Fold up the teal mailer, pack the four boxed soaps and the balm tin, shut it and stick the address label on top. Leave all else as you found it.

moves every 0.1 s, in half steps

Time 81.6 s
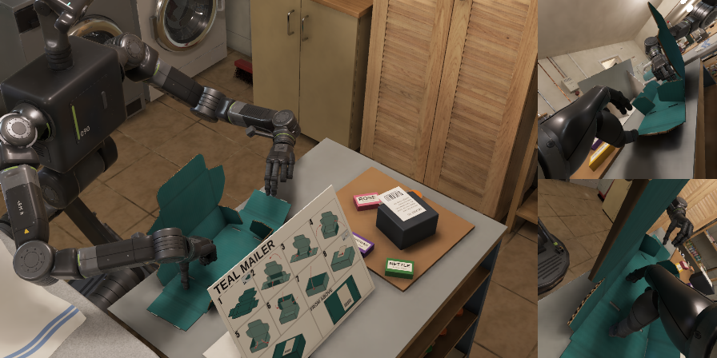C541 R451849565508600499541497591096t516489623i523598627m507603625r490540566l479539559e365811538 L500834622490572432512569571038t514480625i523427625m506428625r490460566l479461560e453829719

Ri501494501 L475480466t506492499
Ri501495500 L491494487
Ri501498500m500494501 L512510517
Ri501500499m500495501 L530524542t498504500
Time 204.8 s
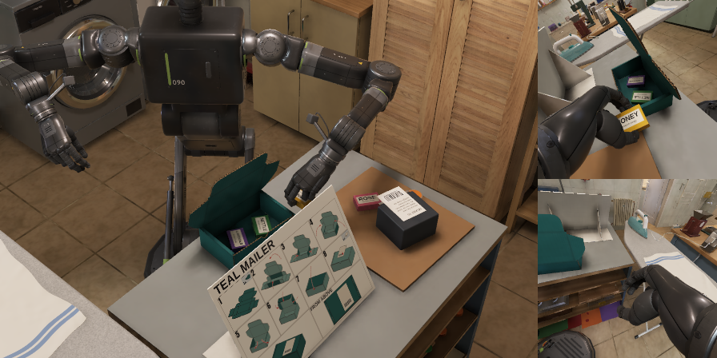C541 R378799618546588507515500401030t515524624i523570626m506569625r490540566l479539559e309777702 L517826609483597520577500564041t515483625i523427625m506427625r490457556l478458551e579787684

L463488487500562500500
L448492476500552498500
L430496462500540498500
L413500449500528500500
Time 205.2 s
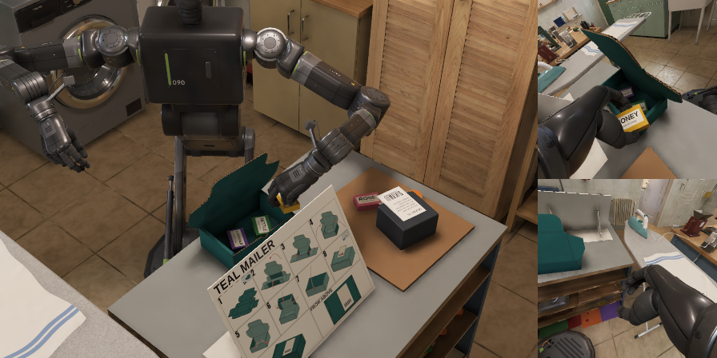C541 R378799618546588507515500401030t515524624i523570626m506569625r490540566l479539559e309777702 L507824604491597524593500536041t515483625i523427625m506427625r490457556l478458551e569798667

L402504440500522500500
L400506438500520500500
L405510442500518500500
L411520449500516500500
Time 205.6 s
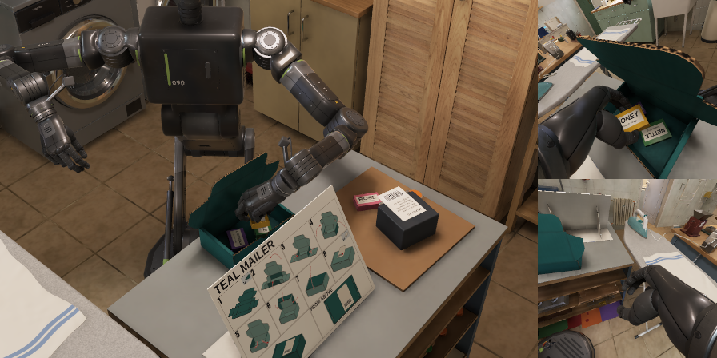C541 R378799618546588507515500401030t515524624i523570626m506569625r490540566l479539559e309777702 L487826591494596526597500522041t515483625i523427625m506427625r490457556l478458551e551802648

L431536466498514500500
L448550484498510500500
L470560505e484522499
L481562518e501524512
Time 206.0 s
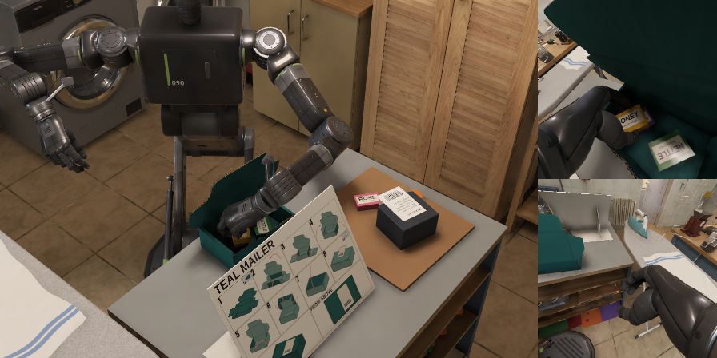C541 R378799618547588507515500401030t515524624i523570626m506569625r490540566l479539559e309777702 L478837589496596526599499517041t515483625i523427625m506427625r490457556l478458551e541805642

L492548519498500500500
L497524512
hold
hold
hold
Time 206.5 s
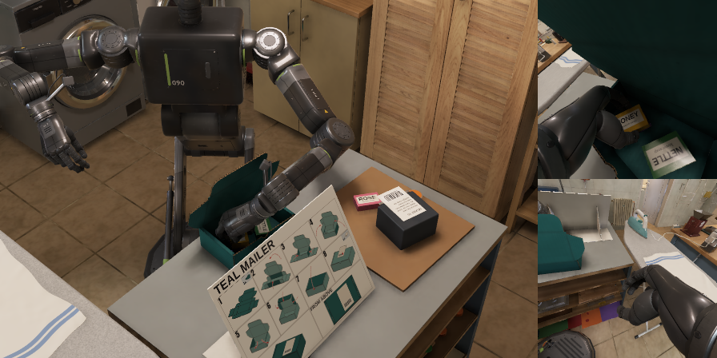C541 R378799618547588507515500401030t515524624i523570626m506569625r490540566l479539559e309777702 L477842590496597525599500517041t515483625i523427625m506427625r490457556l478458551e542808644

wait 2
L502498504
hold
L502496502
hold
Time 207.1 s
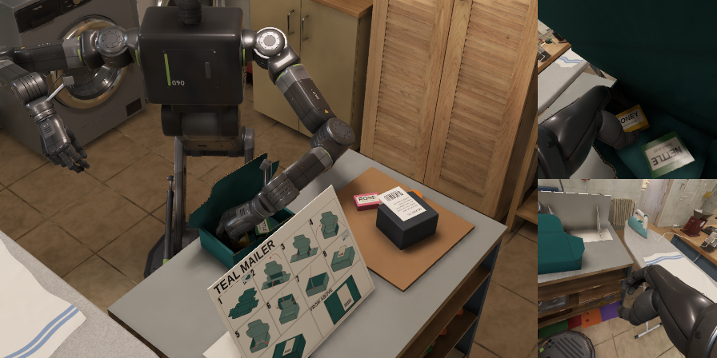C541 R378799618547588507515500401030t515524624i523570626m506569625r490540566l479539559e309777702 L477842591496597525599500517041t515483625i523427625m506427625r490457556l478458551e543808644

hold
L502498502
Lt500491499i500504500m500504499
Lt500501500i500501500m500501500
Li500499500m500499500
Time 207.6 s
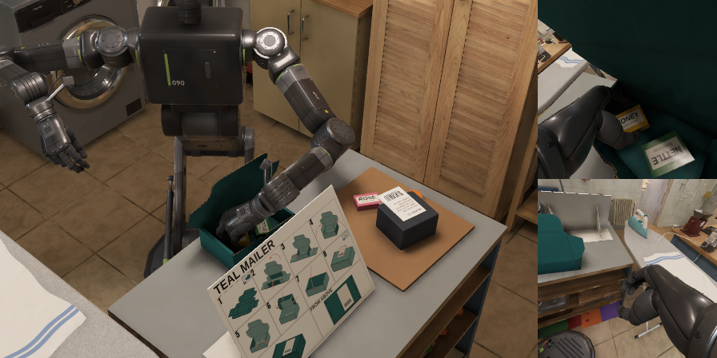C541 R378799618547588507515500401030t515524624i523570626m506569625r490540566l479539559e309777702 L477841591496597525599500517044t515485625i523426626m506426626r490457556l478458551e543808644

Lt500501500i500498500m500498500
Lt500501500i500497500m500497500
Lt500502500i500497500m500497500
Lt500505500i500494500m500493500r500500503l501502502
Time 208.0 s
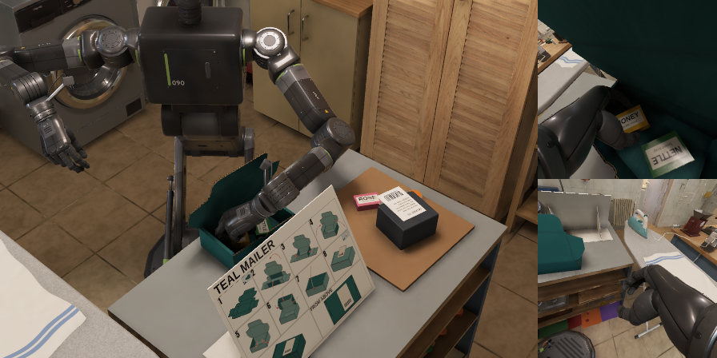C541 R378799618547588507515500401030t515524624i523570626m506569625r490540566l479539559e309777702 L477841591496597525599500517049t515486625i523423626m506423626r490457556l478458551e543808644

Lt500503500r500501504l500501503
Li500496500r500502507l501502506
Ll500501504
Lr500500503
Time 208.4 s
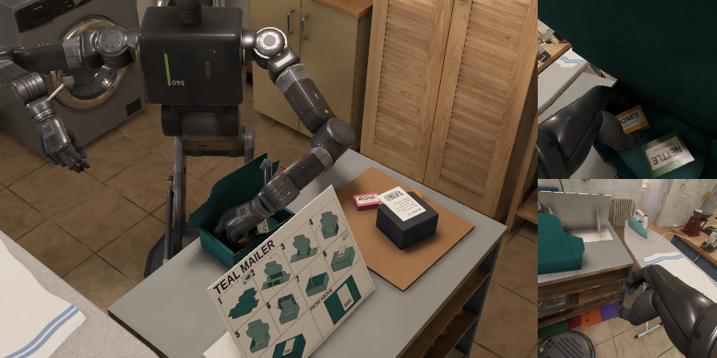C541 R378799618547588507515500401030t515524624i523570626m506569625r490540566l479539559e309777702 L477841591496597525599500517057t515489625i523418626m506417626r490459563l478460557e543808644

Lr500500502l500500502
Lr500500502
hold
Lr500500502l501500501
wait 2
L508464495t500503500i500496500m500497500
L517430492500496500500
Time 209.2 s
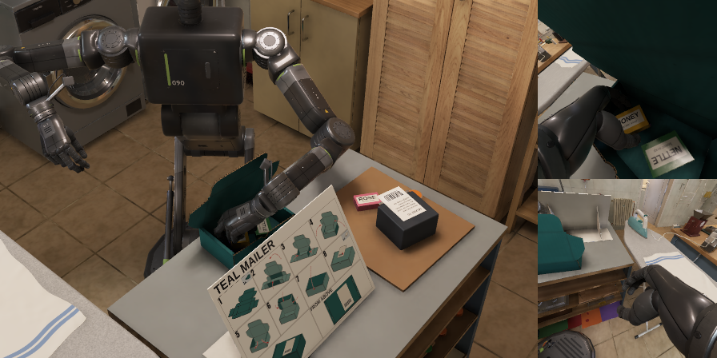C541 R378799618547588507515500401030t515524624i523570626m506569625r490540566l479539559e309777702 L477840590496597526599500517058t515490625i523417626m506417626r490459566l479460559e543807644

L540414503500488500500
L564430521500482500500
L586452539498478500500
L597470552496474500500
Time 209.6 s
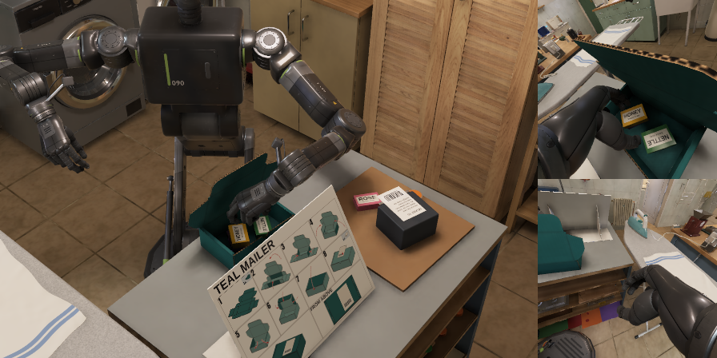C541 R378799618547588507515500401030t515524624i523570626m506569625r490540566l479539559e309777702 L488826593494597524596500527063t514492625i524414626m506415626r490459566l479460559e552802648

L602482559496472498500
L602486559496472498500
L603494553496464496500
L606504547492454497500e585432627
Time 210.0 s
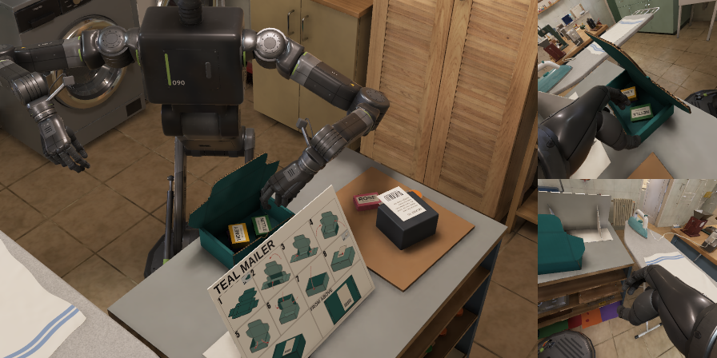C541 R378799618547588507515500401030t515524624i523570626m506569625r490540566l479539559e309777702 L508823604490598519588500547063t514492625i524414626m506415626r490459566l479460559e571797669

L608512541490446495500e578402636
L608514541487444493500
L606516539489442493500
L604514537487442493500
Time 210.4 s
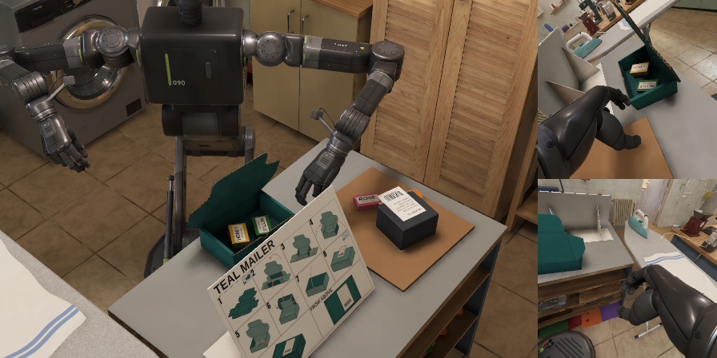C541 R378799618547588507515500401030t515524624i523570626m506569625r490540566l479539559e309777702 L529826612489599507565501576063t514492625i524414626m506415626r490459566l479460559e583773695

L608516537487440491500
L603514535487442491500
L576512523489452491500e475408532
L545512514491462493500e479440508
